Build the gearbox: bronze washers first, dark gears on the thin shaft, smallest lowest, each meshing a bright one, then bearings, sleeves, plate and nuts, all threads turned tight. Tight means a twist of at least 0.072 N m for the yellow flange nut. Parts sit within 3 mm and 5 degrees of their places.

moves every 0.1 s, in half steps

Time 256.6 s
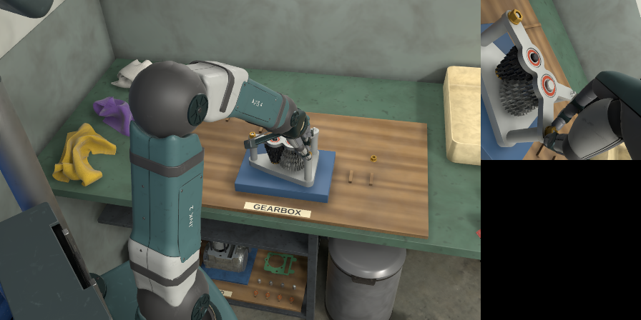C542 R525696469534594498513498599000t515537623i516558624m507544570e471593380

R504502500505522518500m500500497
R504502500505528522500
R506504500507530522500m500500497
R506504500507530522500
R506504498509530521500
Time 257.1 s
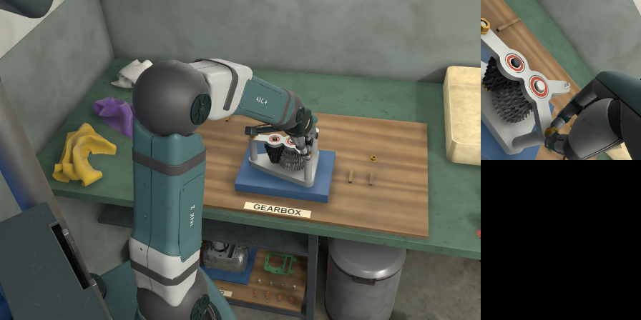C542 R525696469515599497536497593000t513536624i517557624m507544565e472593382

R506504498509530521500m500501498
R506504498511532521500
R506504498511532521500
R504504496513530519500t508530486
R504504496513530517500
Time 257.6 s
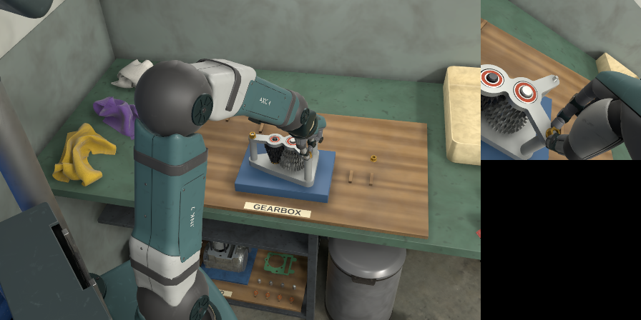C542 R525696469497600505561498579000t512537623i517558624m507545563e473593381

R504504496513528517500
R504504496509518511500
R502504498504508504500
hold
hold
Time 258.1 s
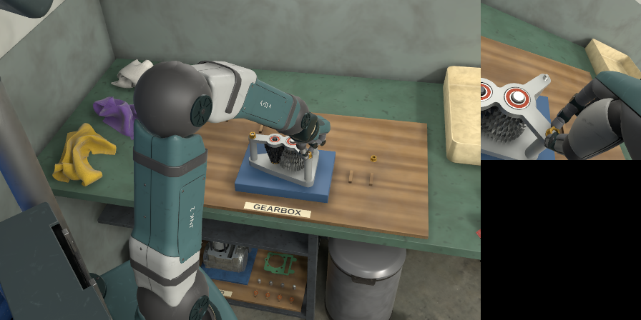C542 R525696469490599513572498570000t514536624i517558624m507545563e473593381

R502500500498500500500t506523490i503481491
R502496500496500502500t502508498i501493498
Rt500499500i499501500
Rt499497500i498503500
R500498500t500496500i499505500
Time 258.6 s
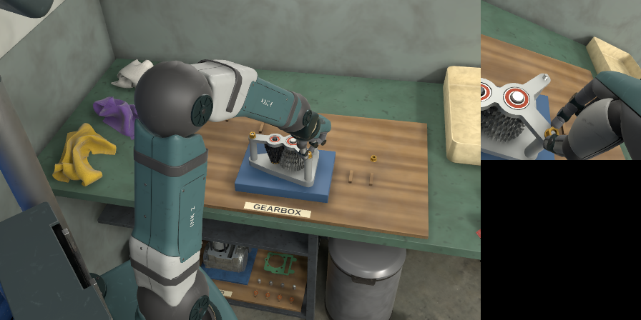C542 R525696469489599511572500570004t514534624i517560624m507545563e473593381

Rt501491500i499509501m500499505
Rm500498507
Rt501495500i499503501m500498508
R500500500498498500500i499500500m499500506
R498500502496492496500m499501504
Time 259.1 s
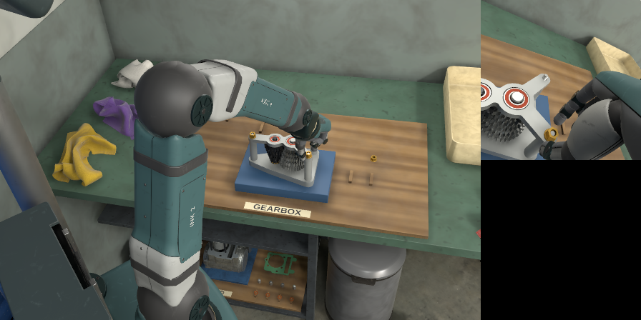C542 R526696469489599511571500570014t515526624i516567625m507543571e473593381

R498500502492484492500m500500502
R498500502493480488500m500500502
R498502502495482488500
R498502502498488492500
R500500500
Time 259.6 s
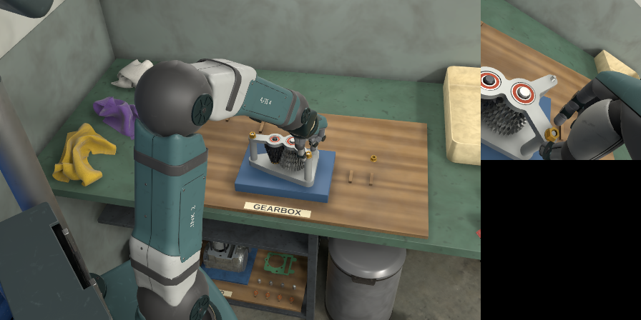C542 R525696469497600505561498579014t515526624i516567625m506543574e473593381

hold
R500500500500500500500
R500500500t500504500i500496500
hold
Ri500496500
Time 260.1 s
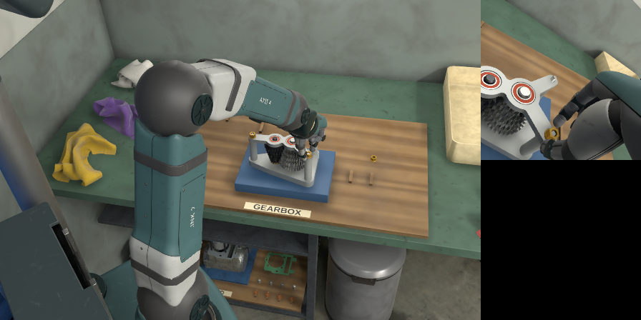C542 R525696469498600505560498580010t515529624i516564625m506543574e473593381

Rt500504500i500496500
Ri500496500
Rt500503500i500496500
Rt500503500i500495500
Rt500503500i501495500
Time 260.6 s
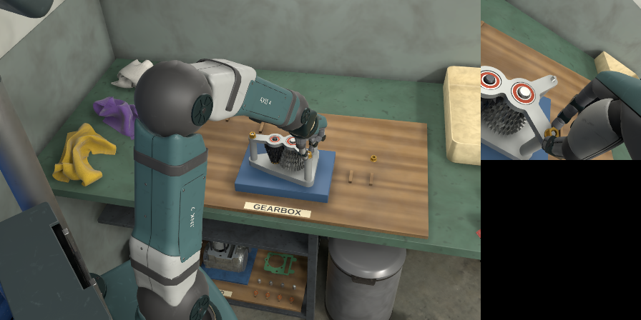C542 R525696469498600505560498580003t515533624i516559626m506543574e473593381

Rt500504500i500500499
Rt500505499i501494498
Rt502517494i503482493m500500497
Rt503527487i505471486
R500500500500502502500t504530485i506469483m500500497
R500502498506512508500t504530486i506469484m500500497
R502502498511524513500m500500497
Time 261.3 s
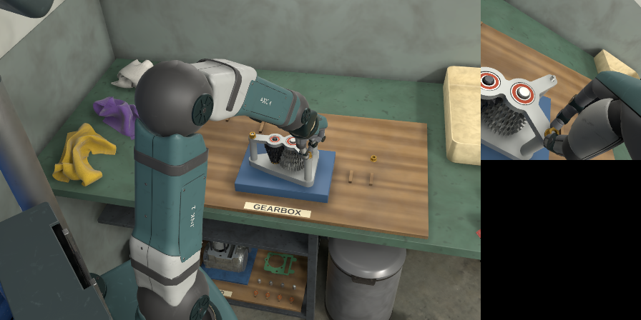C542 R525696469495600506563498578000t515536623i517557625m506543571e473593381

R502504496515530517500m500500497
R502504494517532517500m500500497
R502506494519530515500
R502506494519530515500m500500497
R500504494519528515500
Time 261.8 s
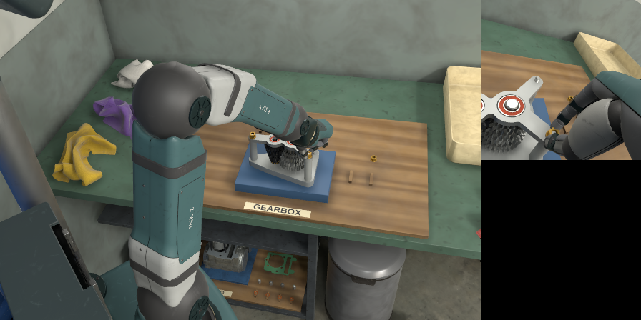C542 R526696469486596523580497559000t514535624i516556625m506544567e472593380

R500506494521528515500t506530486m500500497
R500506494523528513500
R500506494523526511500
R500506496516516507500m500501498
R500504498
